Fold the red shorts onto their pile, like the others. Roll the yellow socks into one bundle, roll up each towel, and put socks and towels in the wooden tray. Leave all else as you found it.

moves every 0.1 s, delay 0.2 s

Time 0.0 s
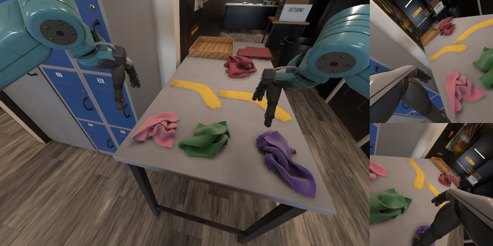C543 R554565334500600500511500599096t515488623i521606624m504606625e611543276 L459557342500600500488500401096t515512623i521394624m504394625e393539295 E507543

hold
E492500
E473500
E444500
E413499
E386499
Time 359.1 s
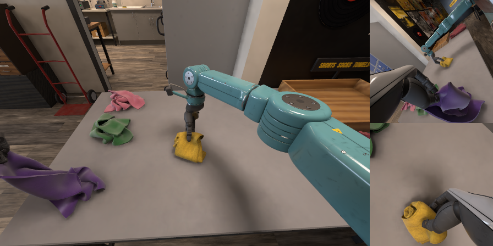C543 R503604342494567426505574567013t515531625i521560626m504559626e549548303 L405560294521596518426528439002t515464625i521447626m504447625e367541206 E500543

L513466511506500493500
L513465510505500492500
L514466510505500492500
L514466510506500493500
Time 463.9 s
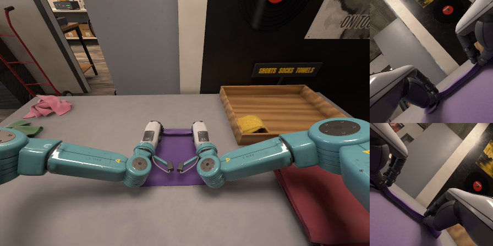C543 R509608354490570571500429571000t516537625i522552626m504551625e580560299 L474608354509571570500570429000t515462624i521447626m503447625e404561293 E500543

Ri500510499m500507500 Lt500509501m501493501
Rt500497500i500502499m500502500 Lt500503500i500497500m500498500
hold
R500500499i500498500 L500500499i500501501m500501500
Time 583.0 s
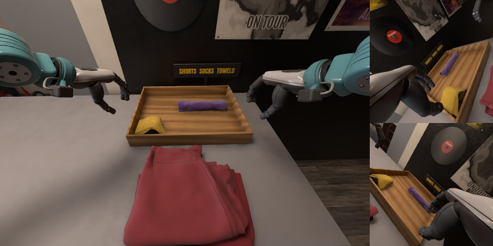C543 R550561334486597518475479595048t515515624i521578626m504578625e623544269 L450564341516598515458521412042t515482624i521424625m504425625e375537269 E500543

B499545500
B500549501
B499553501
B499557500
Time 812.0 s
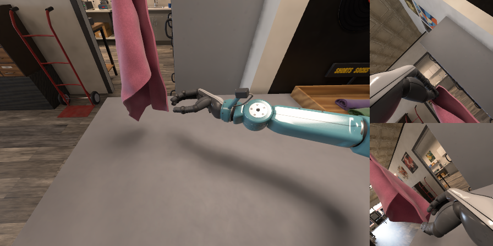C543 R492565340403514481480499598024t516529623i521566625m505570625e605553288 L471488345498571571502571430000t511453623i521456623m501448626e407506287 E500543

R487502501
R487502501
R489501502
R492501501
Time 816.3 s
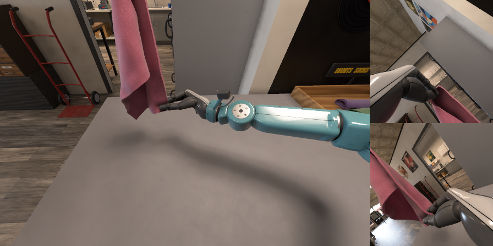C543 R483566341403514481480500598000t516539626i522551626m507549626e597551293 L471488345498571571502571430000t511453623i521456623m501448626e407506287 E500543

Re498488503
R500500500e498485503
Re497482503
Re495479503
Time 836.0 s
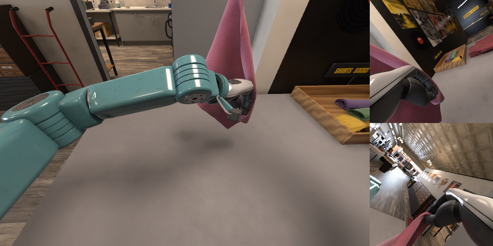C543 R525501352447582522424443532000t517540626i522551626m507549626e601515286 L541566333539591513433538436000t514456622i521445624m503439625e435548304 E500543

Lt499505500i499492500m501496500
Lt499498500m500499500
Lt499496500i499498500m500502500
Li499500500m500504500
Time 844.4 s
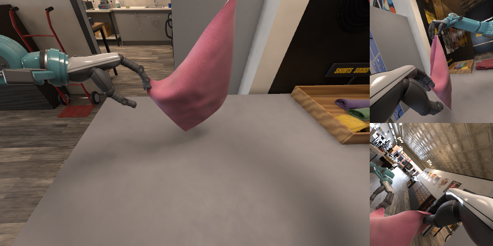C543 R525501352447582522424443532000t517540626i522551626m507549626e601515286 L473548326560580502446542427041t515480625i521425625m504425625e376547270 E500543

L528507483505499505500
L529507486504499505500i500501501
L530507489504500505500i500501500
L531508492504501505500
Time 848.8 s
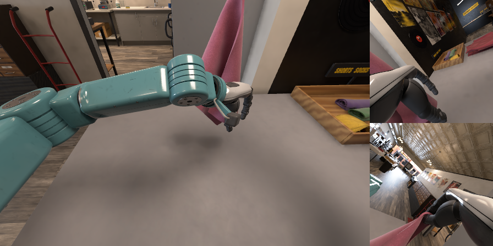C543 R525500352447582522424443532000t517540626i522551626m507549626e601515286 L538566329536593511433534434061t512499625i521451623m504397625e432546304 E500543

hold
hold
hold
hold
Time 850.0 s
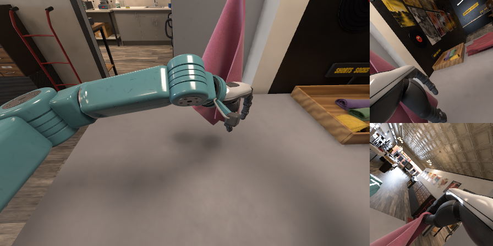C543 R525500352447582522424443532000t517540626i522551626m507549626e601515286 L538566329536593511433534434061t512499625i521451623m504397625e432546304 E500543

hold
hold
hold
hold
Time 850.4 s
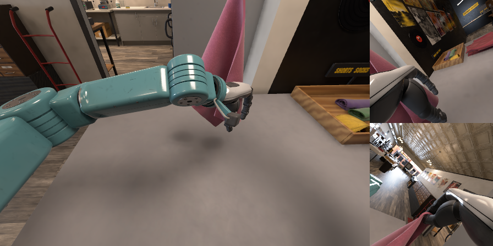C543 R525500352447582522424443532000t517540626i522551626m507549626e601515286 L538566329536593511433534434061t512499625i521451623m504397625e432546304 E500543

hold
hold
hold
hold
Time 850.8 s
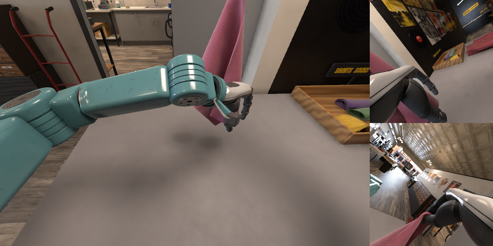C543 R525500352447582522424443532000t517540626i522551626m507549626e601515286 L538566329536593511433534434061t512499625i521451623m504397625e432546304 E500543

hold
hold
hold
hold
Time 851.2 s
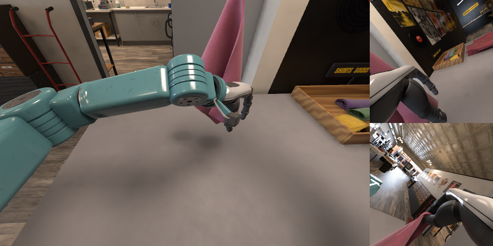C543 R525500352447582522424443532000t517540626i522551626m507549626e601515286 L538566329536593511433534434061t512499625i521451623m504397625e432546304 E500543

hold
hold
hold
hold
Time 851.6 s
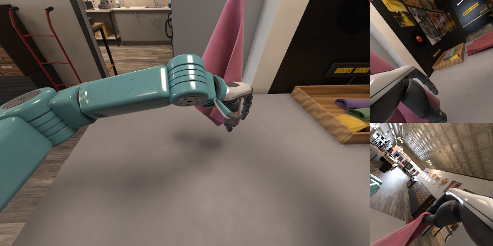C543 R525500352447582522424443532000t517540626i522551626m507549626e601515286 L538566329536593511433534434061t512499625i521451623m504397625e432546304 E500543

hold
hold
hold
hold
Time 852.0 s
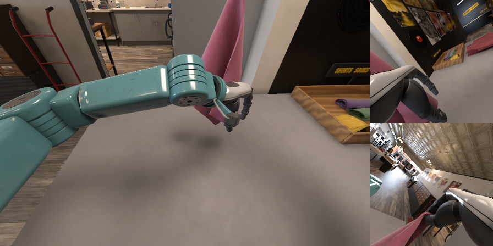C543 R525500352447582522424443532000t517540626i522551626m507549626e601515286 L538566329536593511433534434061t512499625i521451623m504397625e432546304 E500543

hold
L497498495t503496500i500475502m500506500
L494496488501501500500t503491500m500511500
L490493482501501499500t502490500m500512500
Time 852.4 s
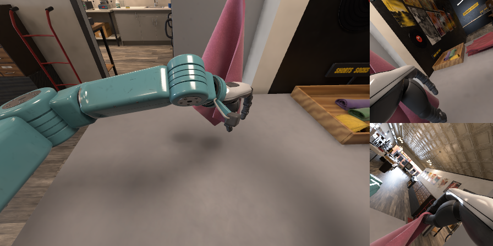C543 R525500352447582522424443532000t517540626i522551626m507549626e601515286 L537566328536593511433534434062t513499625i521446624m504398625e432546304 E500543

L486491478501500498500t501489500m500512500
L481491478t500489500m500512500
L478491481501500499500t500496500m500512500e478495496
L476492485501499498500t500496499m500512500e476495495
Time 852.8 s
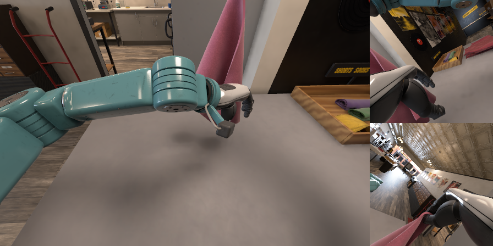C543 R525500352447582522424443532000t517540626i522551626m507549626e601515286 L533563320538592513433537435054t515487625i521426625m504412625e428546303 E500543

L474493487i500502500m499500500
L472494490499499499500t501488498i500508499m500500499
L471493492499498498500t500501500i500499500m500501500
L471494494500498498500t501494500i500503500m500506500
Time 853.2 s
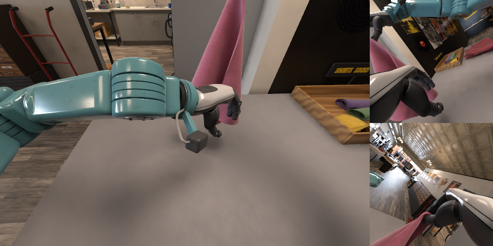C543 R525500351447582522425443532000t517540626i522551626m507549626e601515286 L522559314540590514435539435043t515482624i521427625m504421625e417545301 E500543

L470494497500499498500t500504501i500496501m500504501
L470494500499499498500m500502500
L470493502498499498500
L471493503498500498500
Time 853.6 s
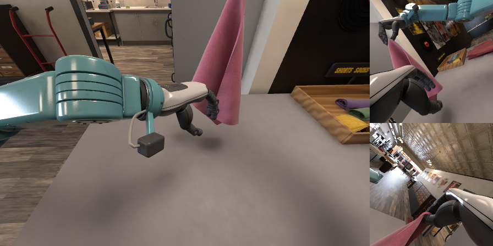C543 R525500351447582522425443532000t517540626i522551626m507549626e601515286 L509556312543589515438541433037t516478624i521428625m504425625e405545296 E500543

L471493505498500497500e470497477
L471493507498500496500
L471493508497500496500
L471493510496500496500
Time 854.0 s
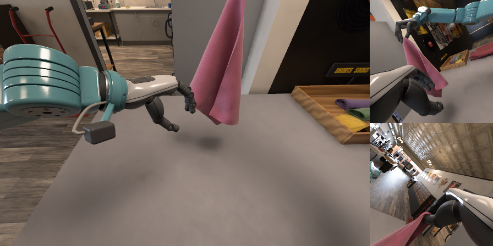C543 R525501352447582522425443532000t517540626i522551626m507549626e601515286 L496553314547587513440542432040t515481624i521426626m504425625e391545287 E500543

L471493511496500496500
L473493513496500495500
L475494517496500494500
L477494520495501494500
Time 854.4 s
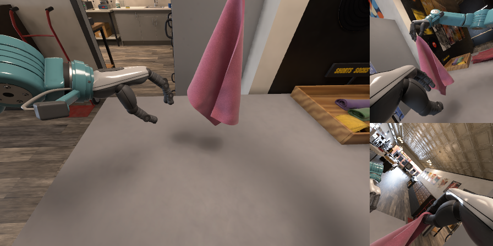C543 R525501352447582522424443532000t517540626i522551626m507549626e601515286 L483550319553584508443542429040t515481624i521426626m504425625e379546274 E500543

L479495522495501494500
L484496519496501495500
L489497513497501496500
L495499507
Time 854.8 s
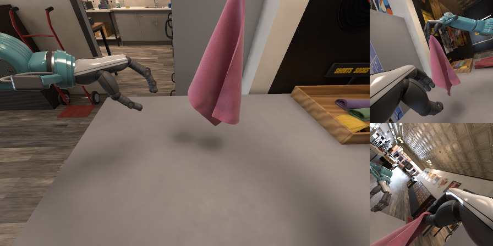C543 R525501352447582522424443532000t517540626i522551626m507549626e601515286 L475548326560580502446542427040t515481624i521426626m504425625e377547271 E500543

hold
L500500500
hold
hold
hold
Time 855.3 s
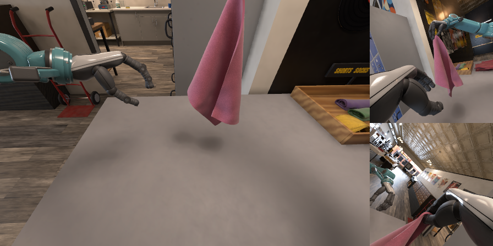C543 R525501352447582522424443532000t517540626i522551626m507549626e601515286 L473547329562579500447542427040t515481624i521426626m504425625e377548271 E500543

hold
hold
hold
hold
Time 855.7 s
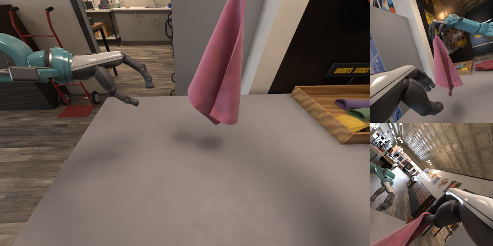C543 R525501352447582522424443532000t517540626i522551626m507549626e601515286 L473547329562579500447542427040t515481624i521426626m504425625e377548271 E500543

hold
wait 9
R499500497500498499500 L499500500499502501500
R497500494500496499500 L497499500499504502500
R495499491500494499500 L496498501499506503500
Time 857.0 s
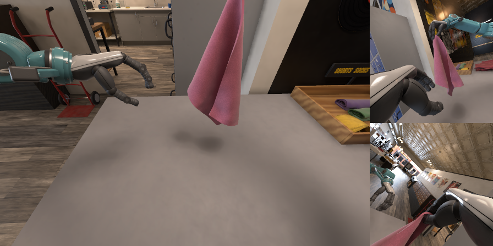C543 R525501352447582522424443531000t517540626i522551626m507549626e601515286 L473547329562579500446542427040t515481624i521426626m504425625e377548271 E500543

R494500488500492498500 L495498501498508503500
R494500487500491498500 L495498501498509503500
R494500487500491498500 L495498501498509504500
R494499486500491497500 L495499501498509504500
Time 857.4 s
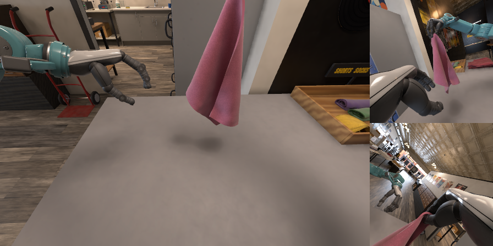C543 R523501347447583517420445524000t517540626i522551626m507549626e600515287 L471546329558581492438538432040t515481624i521426626m504425625e378548273 E500543

R494499486500491497500 L495499500498509504500
R493499486500491498500 L494498500498509504500
R493500487500492498500 L495498501498509504500
R494500487500492498500 L495498501498508504500e507493509
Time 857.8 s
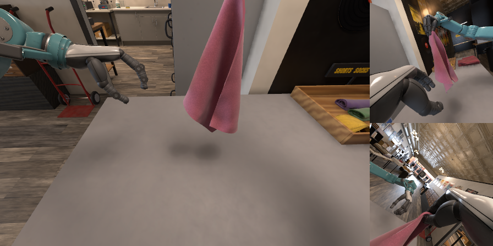C543 R520501341448585510416448513000t517540626i522551626m507549626e597515289 L468546329551584482427532440040t515481624i521426626m504425625e382548277 E500543

R494500486500491498500e494494502 L495499501498508504500
R493499487500491498500 L495499501498509504500
R493499487500491498500 L495498500499509504500
R494501487500491497500 L495498501499509504500
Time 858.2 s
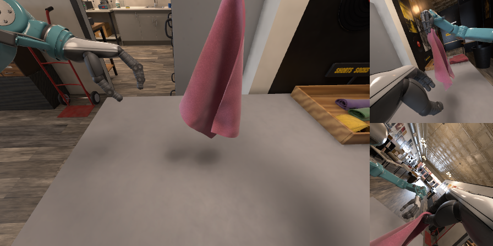C543 R518500335450587504413450502000t517540626i522551626m507548625e595514289 L465545329544586473418526449040t515481624i521426626m504425625e385545281 E500543

R494500486500491497500 L495499501498509504500
R493499486500491498500e490502506 L495499500498509504500
R493500487500491498500e489504507 L495499500498509504500
R494500487500491498500 L495499501498509504500
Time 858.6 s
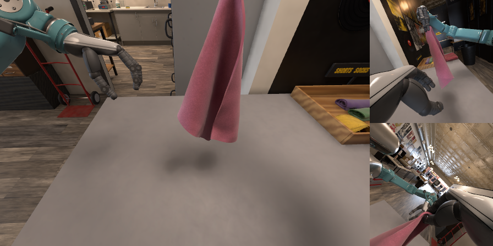C543 R514500328454589497412454488000t517539626i522551626m507548625e591513291 L463545329533588465409519462040t515481624i521426626m504425625e391543286 E500543

R493500486500491498500 L496498501498508504500
R493500486500491498500 L496499500498508504500
R493500487500491497500 L495499500498509504500
R494499487500492497500e488503505 L495499501498509504500
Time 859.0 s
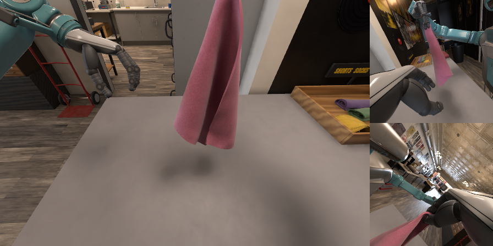C543 R512501323457590492413456478000t518539626i522551626m507548625e588514293 L460544329525588459405514472040t515481624i521426626m504425625e394541290 E500543

R493499486500492498500e489503505 L495499501498509504500
R493500487500491498500 L496498500498509504500
R493500486500491498500 L496498499498509504500
R494500486500491497500 L495499500498509504500
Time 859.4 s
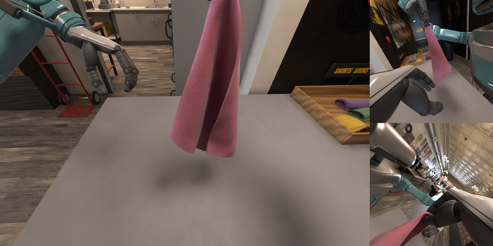C543 R509501317461591487415459467000t518539626i522551626m507548625e583514295 L458544329514588454401508485040t515481624i521426626m504425625e400538293 E500543

R494500487500491497500 L495499501499508504500
R494500490500493498500 L496499500499507504500
R496500492500495499500 L498499500499505503500
L499500500
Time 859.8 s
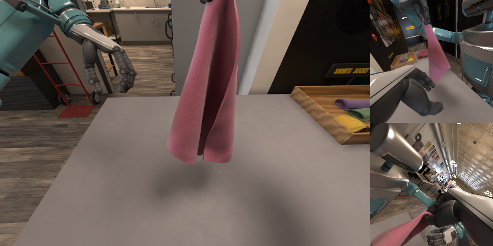C543 R507501310467593482419463455000t518539626i522551626m507548625e577513296 L455544329502587451400501499040t515481624i521426626m504425625e407535297 E500543

R499500499
L500500500500501500500
hold
hold
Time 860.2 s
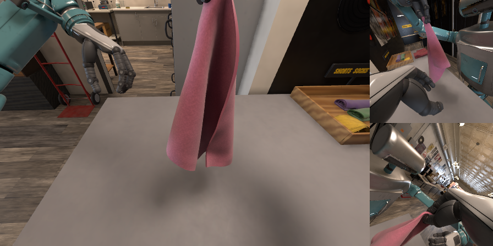C543 R506501309468593481420463454000t518539626i522551626m507548625e577513297 L455544329499587450400500501040t515481624i521426626m504425625e408534297 E500543

hold
hold
hold
hold
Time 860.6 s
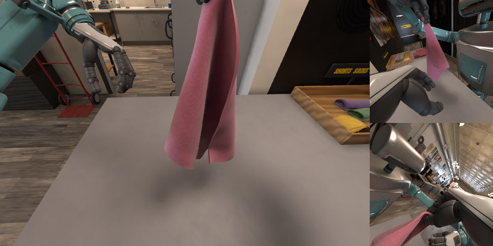C543 R506501309468593481420463454000t518539626i522551626m507548625e577513297 L455544329499587450400500502040t515481624i521426626m504425625e409534297 E500543

hold
hold
hold
hold
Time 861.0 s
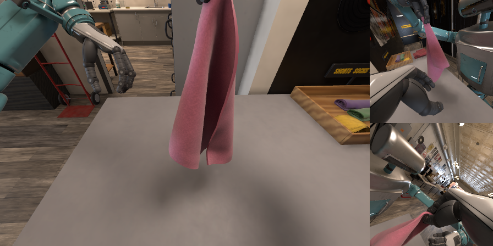C543 R506501309468593481420463454000t518539626i522551626m507548625e577513297 L455544329499587450400500502040t515481624i521426626m504425625e409534297 E500543

hold
hold
hold
hold
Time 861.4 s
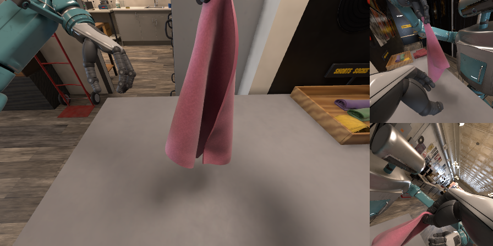C543 R506501309468593481420463454000t518539626i522551626m507548625e577513297 L455544329499587450400500502040t515481624i521426626m504425625e409534297 E500543

hold
hold
hold
hold
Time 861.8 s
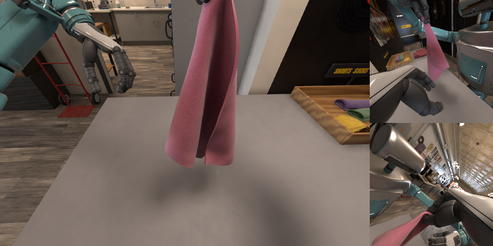C543 R506501309468593481420463454000t518539626i522551626m507548625e577513297 L455544329499587450400500502040t515481624i521426626m504425625e409534297 E500543

hold
hold
hold
hold
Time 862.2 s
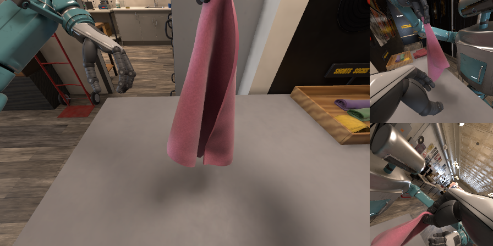C543 R506501309468593481420463454000t518539626i522551626m507548625e577513297 L455544329499587450400500502040t515481624i521426626m504425625e409534297 E500543

hold
hold
hold
hold
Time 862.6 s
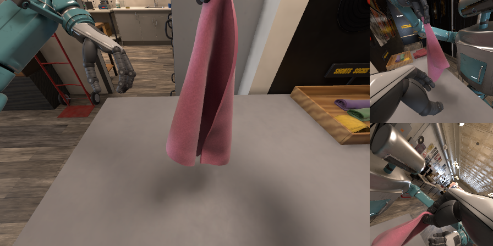C543 R506501309468593481420463454000t518539626i522551626m507548625e577513297 L455544329499587450400500502040t515481624i521426626m504425625e409534297 E500543

hold
hold
hold
hold
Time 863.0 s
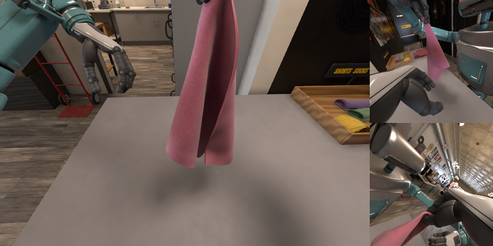C543 R506501309468593481420463454000t518539626i522551626m507548625e577513297 L455544329499587450400500502040t515481624i521426626m504425625e409534297 E500543

hold
hold
hold
hold
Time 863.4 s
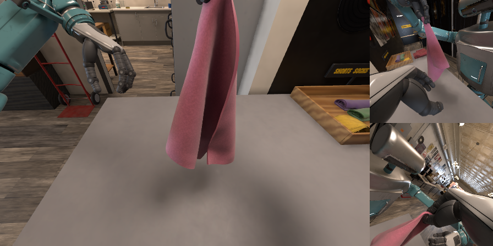C543 R506501309468593481420463454000t518539626i522551626m507548625e577513297 L455544329499587450400500502040t515481624i521426626m504425625e409534297 E500543

hold
hold
hold
hold
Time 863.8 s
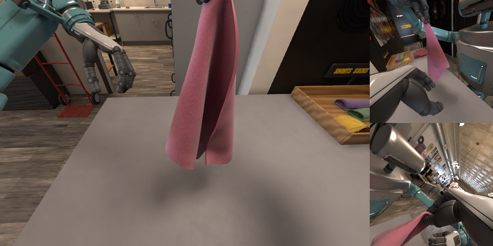C543 R506501309468593481420463454000t518539626i522551626m507548625e577513297 L455544329499587450400500502040t515481624i521426626m504425625e409534297 E500543

hold
hold
hold
hold
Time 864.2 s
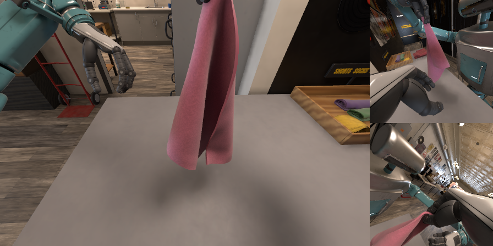C543 R506501309468593481420463454000t518539626i522551626m507548625e577513297 L455544329499587450400500502040t515481624i521426626m504425625e409534297 E500543

hold
hold
hold
hold
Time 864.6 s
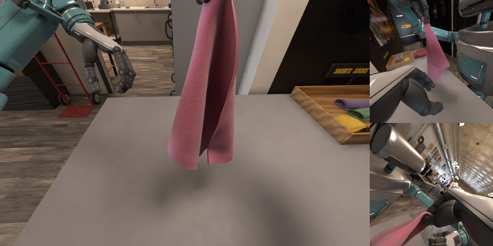C543 R506501309468593481420463454000t518539626i522551626m507548625e577513297 L455544329499587450400500502040t515481624i521426626m504425625e409534297 E500543

hold
hold
hold
hold
hold
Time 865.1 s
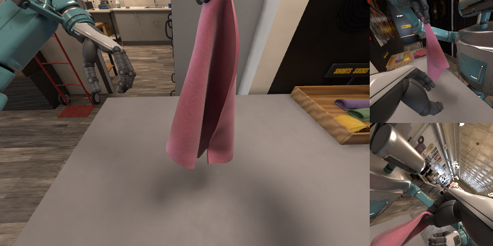C543 R506501309468593481420463454000t518539626i522551626m507548625e577513297 L455544329499587450400500502040t515481624i521426626m504425625e409534297 E500543

hold
hold
hold
hold
